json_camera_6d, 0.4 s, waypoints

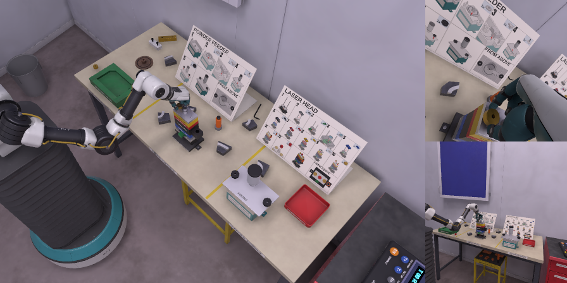R -144 -160 1634, 0 55 84, 80 -50 32, 10, tips 9 29 125, 21 63 126, 6 45 70, -10 42 62, -21 40 56. Base. Camera 1503, 0 -55 -84
{"arm": {"position": [-0.144, -0.160, 1.634], "rotation": [-0.598, -0.671, 0.438, 0.802, -0.502, 0.325], "gripper": 0.010, "thumb": [0.009, 0.029, 0.125], "index": [0.021, 0.063, 0.126], "middle": [0.006, 0.045, 0.070], "ring": [-0.010, 0.042, 0.062], "little": [-0.021, 0.040, 0.056]}, "base": [0.000, 0.000, 0.000]}

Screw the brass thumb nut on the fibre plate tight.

{"arm": {"position": [-0.144, -0.159, 1.634], "rotation": [-0.597, -0.671, 0.439, 0.802, -0.501, 0.325], "gripper": 0.012, "thumb": [0.018, 0.026, 0.124], "index": [0.014, 0.067, 0.125], "middle": [0.006, 0.045, 0.070], "ring": [-0.010, 0.042, 0.062], "little": [-0.021, 0.041, 0.057]}, "base": [0.000, 0.000, 0.000]}
